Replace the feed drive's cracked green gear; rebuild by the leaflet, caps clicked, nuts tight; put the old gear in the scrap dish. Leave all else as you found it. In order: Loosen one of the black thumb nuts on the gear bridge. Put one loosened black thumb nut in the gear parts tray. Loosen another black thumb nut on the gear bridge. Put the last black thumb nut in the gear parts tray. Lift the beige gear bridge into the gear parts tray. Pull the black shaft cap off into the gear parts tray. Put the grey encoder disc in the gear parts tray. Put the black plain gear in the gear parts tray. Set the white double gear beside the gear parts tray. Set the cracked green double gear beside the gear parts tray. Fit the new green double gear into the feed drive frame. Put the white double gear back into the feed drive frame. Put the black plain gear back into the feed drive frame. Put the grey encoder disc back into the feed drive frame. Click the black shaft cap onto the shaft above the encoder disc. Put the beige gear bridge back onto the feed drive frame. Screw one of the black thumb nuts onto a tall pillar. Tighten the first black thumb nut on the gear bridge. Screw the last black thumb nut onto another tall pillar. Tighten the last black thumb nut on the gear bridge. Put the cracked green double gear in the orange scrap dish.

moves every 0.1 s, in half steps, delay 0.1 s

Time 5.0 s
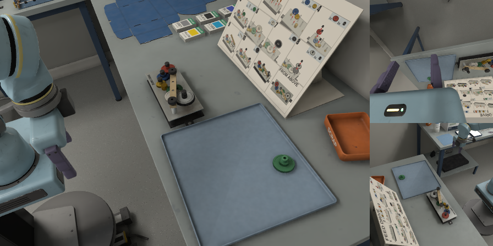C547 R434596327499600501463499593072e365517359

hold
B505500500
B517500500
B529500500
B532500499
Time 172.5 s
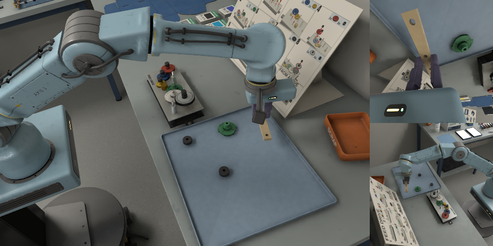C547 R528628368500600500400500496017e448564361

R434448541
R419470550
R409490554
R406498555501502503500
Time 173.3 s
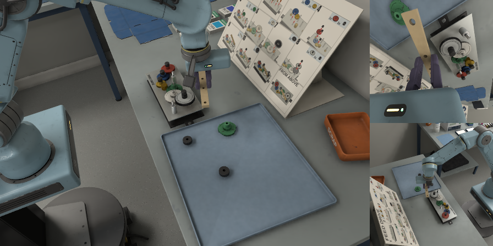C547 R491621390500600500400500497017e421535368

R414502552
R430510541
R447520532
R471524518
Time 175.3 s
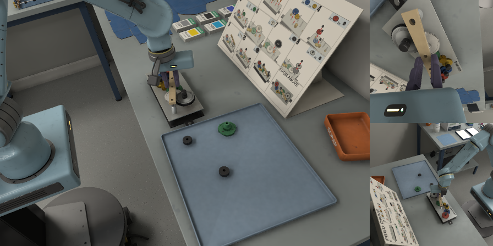C547 R474629400500600500400500497017e414530373

R500510500
R500510500
R500510500
R500510500
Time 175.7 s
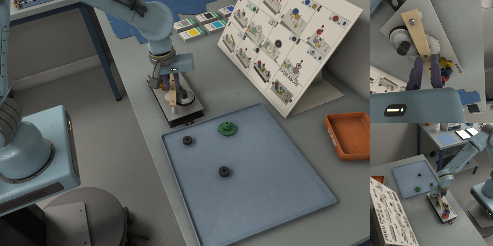C547 R474631400501600500400501497017e415531373

R500508500
hold
hold
R497502501499500502510
R494500499499500502508
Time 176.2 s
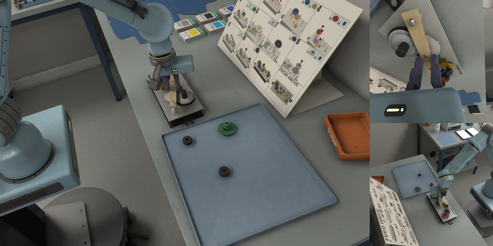C547 R474632400501600500400501497017e415531373

R496500500500500500500
R498498499
R500492500
R500482500
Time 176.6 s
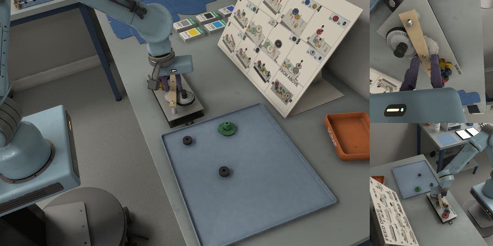C547 R473632400500600500400500497025e415530373

R500466500
R501458498
R504460491500502500500
R509472480500504500509
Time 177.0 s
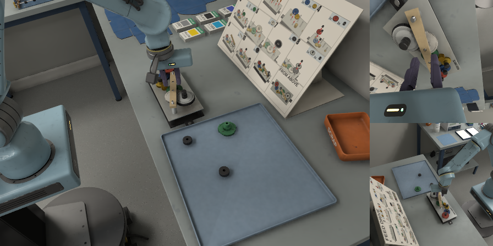C547 R473624400501600500400501497025e411528372

R519484462500506500500
R525494448500506500500
R533500429500510500500
R537500420500512500500
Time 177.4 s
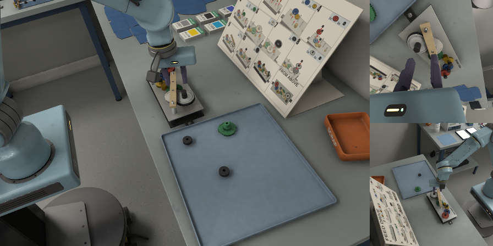C547 R477622391500600500400500501034e411529368

R539500415500514500500
R541502415500516500500
R542506414500520500500
R540512413500520500500
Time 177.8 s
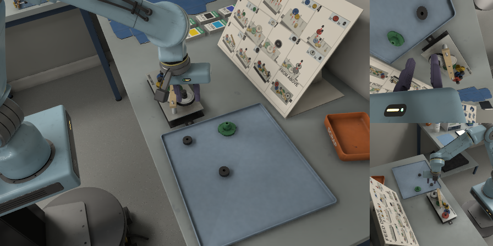C547 R486622373500600500401500513034e416532362

R540520413500518500500
R539532415500518500500
R539546415500516500500
R537552420500512500500
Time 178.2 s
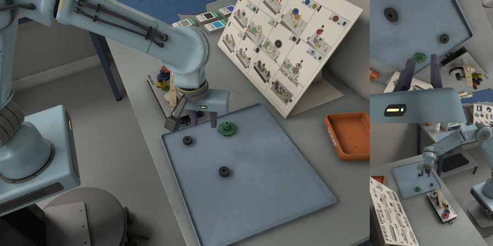C547 R495627354500600500404500527034e424539354

R533550429498510499500
R526540446498508499500
R519528462
R510518476500504500500
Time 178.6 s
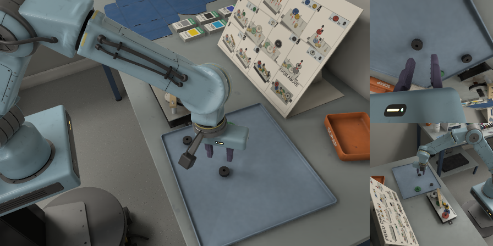C547 R501637340500600500406500533034e431546348

R504508491
hold
hold
hold
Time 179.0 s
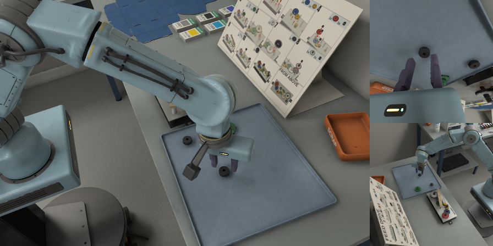C547 R502638338500600500406500535034e432547347

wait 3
R501506498
R501514498
R501522498
R500526500501498498500
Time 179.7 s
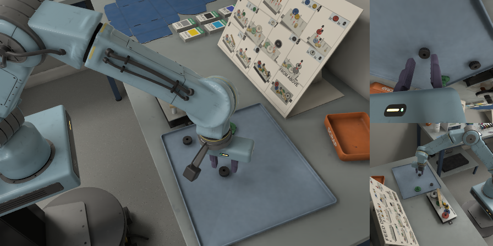C547 R502640338500600500406500535034e433548347

R500524500
R500518500500500500482
R503510499
R505502498
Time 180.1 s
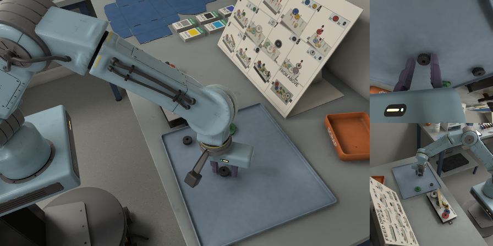C547 R502645338500600500406500534029e434550346

hold
R503500499
hold
R500500500500500500490
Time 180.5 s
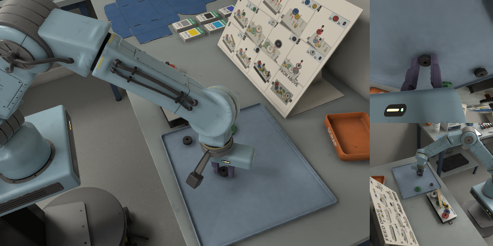C547 R503645338500600500406500534023e435551346

hold
hold
R500490500
R500476500
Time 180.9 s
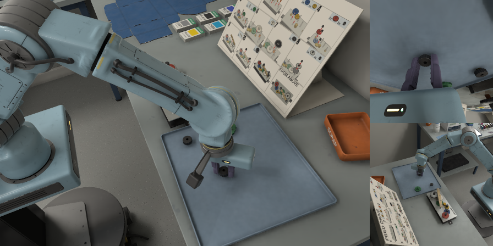C547 R503645338500600500406500534023e434550346

R499454502500498500500
R499436508500494500500
R491426525500482500500
R485426544500468500500
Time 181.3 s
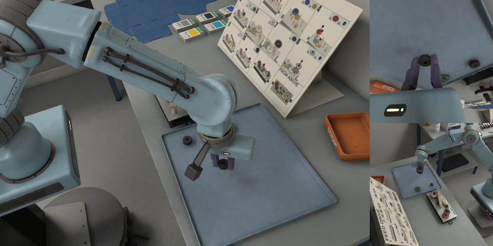C547 R503634339501600500405501531023e429545348

R476436566500452500500
R470448585499436502500
R467470597499426502500e469472517
R465488600500420500500e476478516
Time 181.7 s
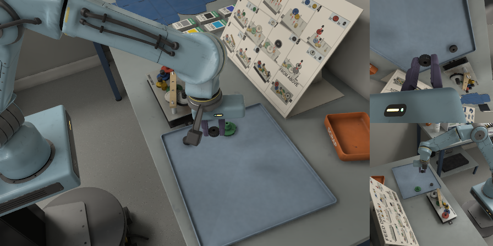C547 R497621354500600500400500490023e422537353

R463498600500420500500
R464498604500420500500
R465500605500420500500
R464500602500420500500
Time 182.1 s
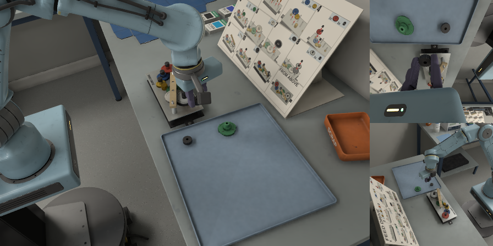C547 R489620377500600500424500435023e418534358

R464500602500420500500
R464500602500420500500
R465500600502424501500
R467504592502430501500
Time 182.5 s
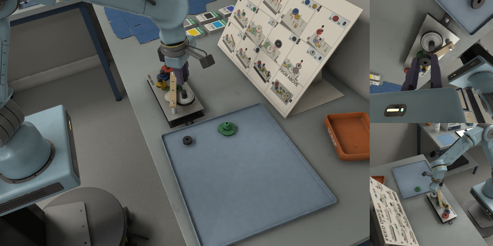C547 R481620398500600500474500403023e418533363

R474514574500444500500
R481522553500460500500
R489522530500478500500
R496518514500490500500
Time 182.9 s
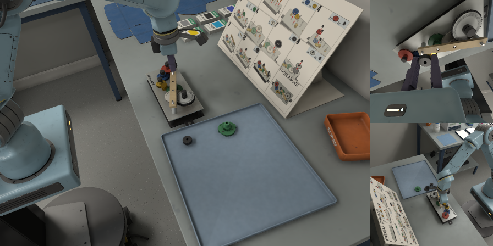C547 R476624413500600500512500401023e421535367

R500510504
hold
hold
hold
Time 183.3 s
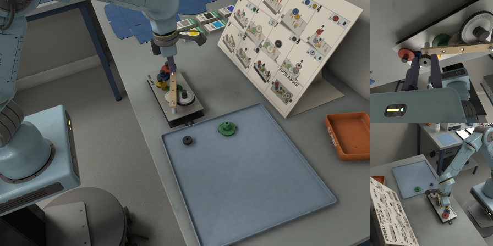C547 R476626414500600500514500401023e422535367

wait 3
R500502500
R498504499
R498508499
R500508500
R500508500
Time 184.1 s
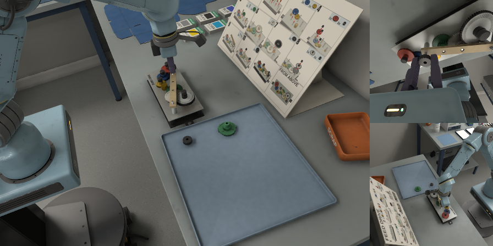C547 R476626414500600500514500401023e422536367

R500508500
R500508500
R500510500
hold
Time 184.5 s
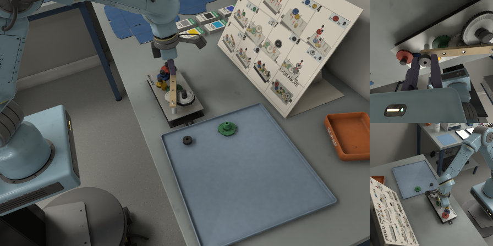C547 R476628414500600500514500401023e424536367

hold
R496502498500536500500
R494502499500576500500
R491500500500598500500
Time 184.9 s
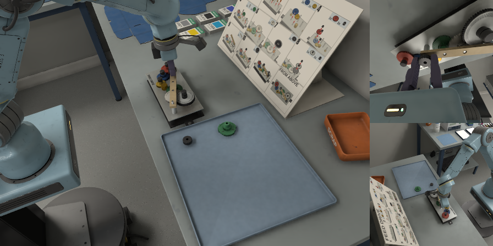C547 R475629414500600500496500400023e422535369

R490500502502606501500
R491500505502606501500
R493500506502608501500
R496500509502608501500
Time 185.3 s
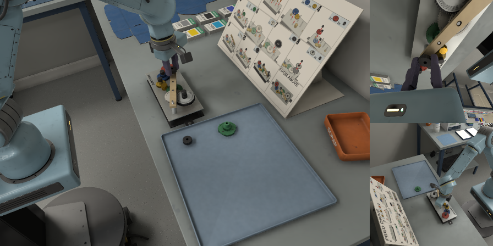C547 R473629415500600500427500432023e418533375

R498500510502610501500
R500500511500610500500
R502500510500608500500
R504500511502608501500
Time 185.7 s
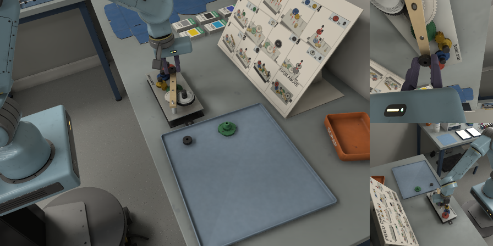C547 R473629417500600500400500506023e415532382

R507500509502612501500
R508500508502614501500
R510500507502616501500
R511500505502614501500
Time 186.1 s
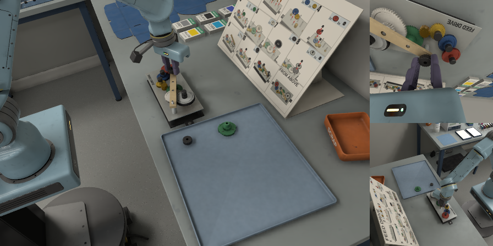C547 R474629419500600500439500579023e414532389

R513500501502612501500
R513500499502616501500
R512500497502616501500
R513500495502620501500
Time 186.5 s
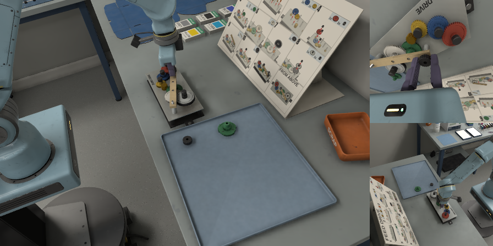C547 R476629419500600499518501598023e413533396

R510500491502620501500
R509500489503620499500
R507500488503620499500
R504500486503622499500e493504521
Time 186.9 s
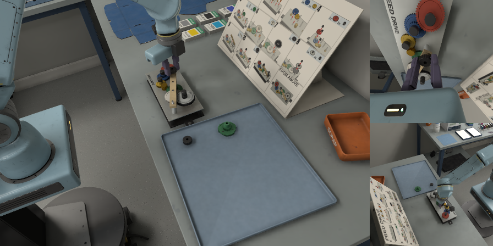C547 R478628418500600500588500547023e411534403

R502500486501620498500
R499500487500620500500
R497500488500620500500
R494500489501620498500
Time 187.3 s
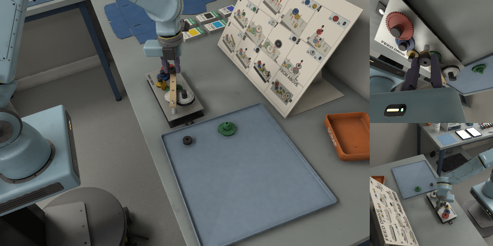C547 R478628416500600500592500461023e409536409

R491500490501620498500
R491500492500618500500
R489500495500608500500
R491500496500594500500
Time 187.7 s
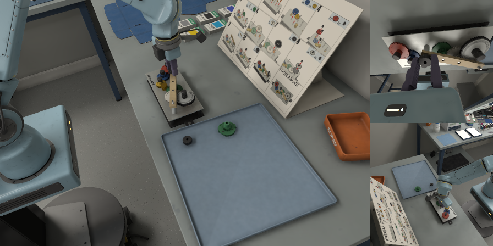C547 R476628414500600500528500404023e405538417

R494500498500558500500
hold
hold
R500500496500500500510
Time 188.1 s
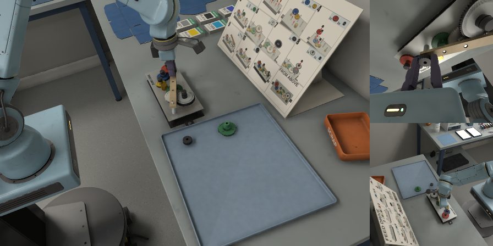C547 R476628414500600500493500400023e404539420

R500500491
hold
hold
hold
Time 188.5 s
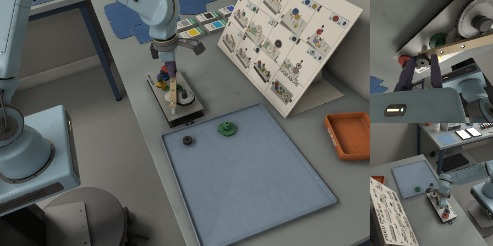C547 R475628412500600500493500400033e404539420

R500500500500492500500
R504500500500462500500
R511500500500428500500
R514500504500400500500
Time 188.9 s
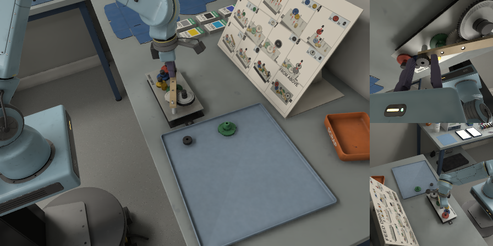C547 R476628412500600500512500401033e406538417

R512500507500386500500
R513498510500380500500
R512500512500380500500
R507500514500382500500
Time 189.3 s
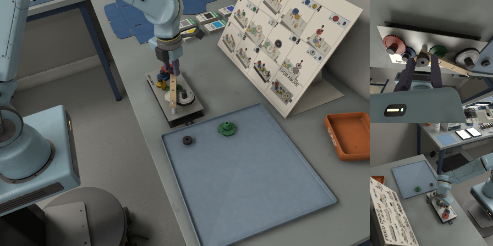C547 R479628414500600500582500443033e410536408

R503500514500382500500
R500500515500382500500
R497500516500380500500
R494500515498380499500
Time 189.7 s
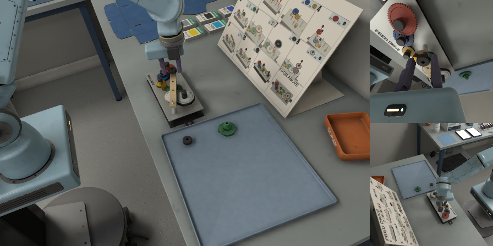C547 R479629417500600500596500528033e412535402

R490500513498380499500
R486500512500380500500
R486500507500380500500
R486500503498380499500
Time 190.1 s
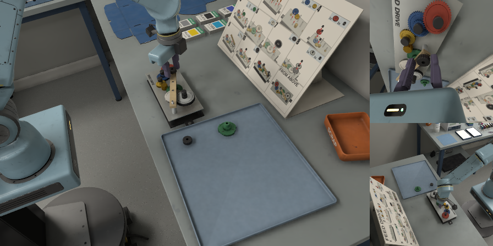C547 R477629420500600500537500593033e413533395

R485500500498382499500
R484500497500384500500
R487500494500386500500
R489500491500386500500
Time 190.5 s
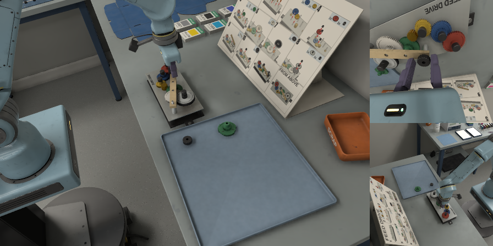C547 R474629420500600500452500588033e414532389

R490500489498388499500
R493500486498388499500
R496500485500390500500
R500500485500392500500
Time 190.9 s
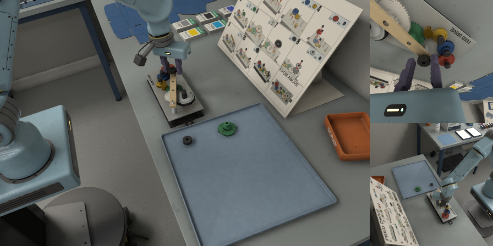C547 R472629418500600499405500533033e415531384

R502500486501392498500
R504500486500392500500
R507500488500394500500
R510500491500394500500
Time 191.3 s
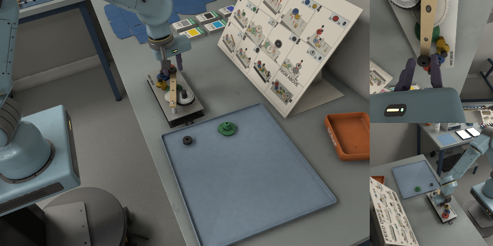C547 R472629414500600500417500445033e418532375

R513500490501392498500
R512500492499392497500
R511500496498400499500e523516466
R511500500500412500500e522518470
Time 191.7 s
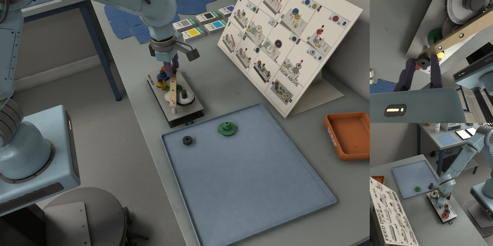C547 R475629413500600500482500402033e422535368

R508500501500448500500
R501500507500482500483
R499500506
hold
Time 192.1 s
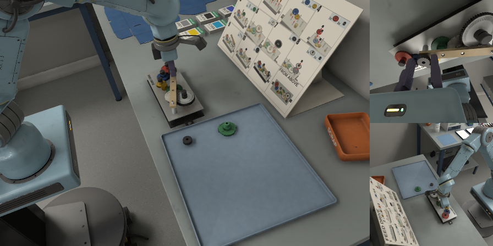C547 R476629413500600500515500401027e424537366

hold
R501500498500500500500
hold
R501500498500506500490
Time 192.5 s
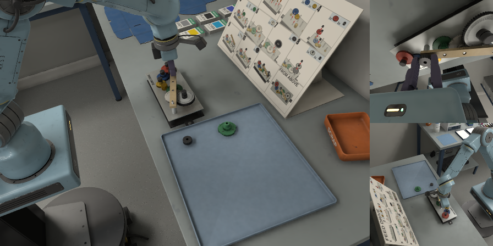C547 R476629414500600500515500401023e424537366

R496500498500538500500
R494500498500574500500
R491500500500596500500
R490500502502606501500
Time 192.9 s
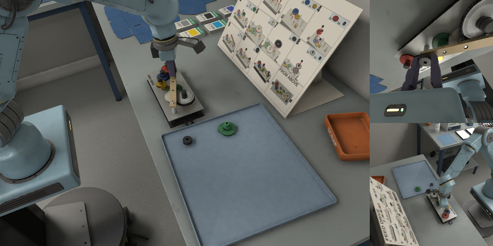C547 R475629414500600500479500402023e421535370

R491500505502608501500
R493500506502608501500
R494500508502610501500
R498500510502610501500
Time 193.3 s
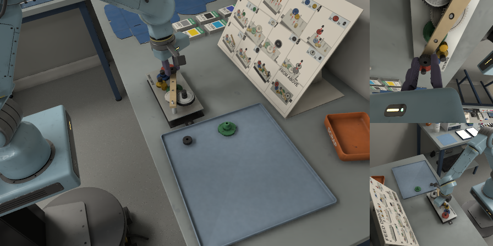C547 R473629415500600500420500440023e418533375

R500500511500610500500
R502502510500608500500
R504502511502608501500
R507502509502610501500
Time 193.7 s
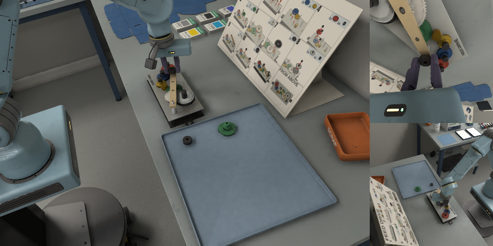C547 R473629417500600500404500527023e415532384

R509502508502612501500
R510502507502614501500
R512502503502614501500
R513502501502616501500
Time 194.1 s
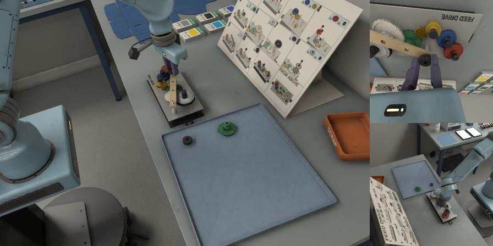C547 R474629419500600500457500590023e413532391

R513502499502612501500
R514502497502618501500
R514502493502620501500
R511502490502618501500
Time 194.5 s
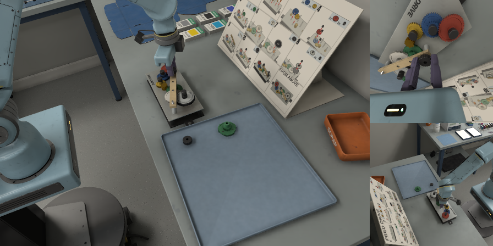C547 R477629419500600499540501591023e413534397

R509502489502618501500
R508502486503620499500
R505502485501620498500
R502502486500620500500
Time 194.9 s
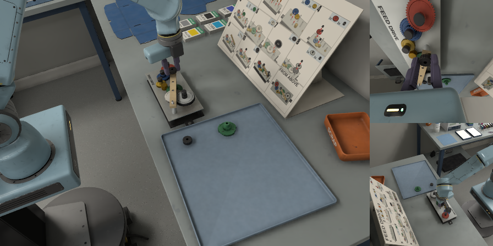C547 R478629417500600500597500526023e411535404

R500502485500618500500
R496502485500618500500
R493502486500620500500e487504529
R491502490500620500500e485506530
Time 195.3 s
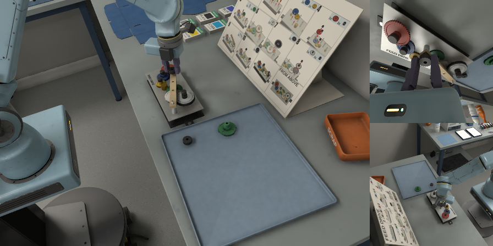C547 R478629415500600500581500441023e408536411

R489502491500618500500
R490502493500608500500
R491502496500592500500
R494502498500556500500
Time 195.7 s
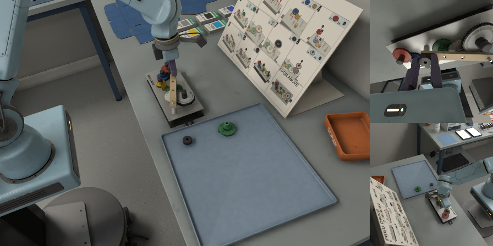C547 R476629414500600500511500401023e405539418

R496502498500522500500
hold
hold
R501502494500498500510
